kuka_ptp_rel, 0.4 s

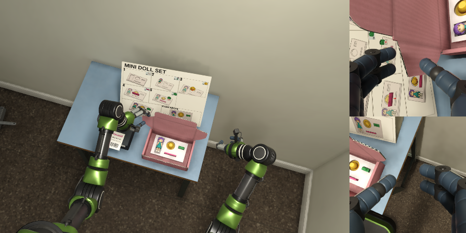R joints 15 27 88 56 -110 61, 679 -236 1051, 51 25 -83, 43 -90 -1, 30, tips 0 -24 146, 12 23 147, -12 23 146. L joints 4 27 81 20 -109 -24, 699 145 1000, 56 -53 -64, -69 12 -71, 30, tips 0 24 146, 12 -23 147, -12 -23 146. Torso joints 696. Base. Camera 133 -53 2477, 38 4 -92, 26 -96 6

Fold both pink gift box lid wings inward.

R: PTP_REL {A1 -3.63, A2 5.73, A3 -13.92, A4 -1.26, A5 -0.52, A6 -9.76}
R: GRIP(29.5)
L: PTP_REL {A1 1.22, A2 4.39, A3 -7.24, A4 12.91, A5 -1.56, A6 26.64}
L: GRIP(29.5)
